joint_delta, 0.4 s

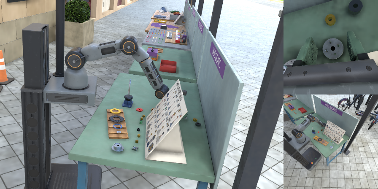R joints 6 63 83 -154 22 -18, 717 -101 888, 78 -24 -58, -29 -96 1, 63. Torso joints 578. Base. Camera 227 -1645 1617, 13 92 -37, 99 -10 11

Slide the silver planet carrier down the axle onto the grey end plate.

R500521488491508510494
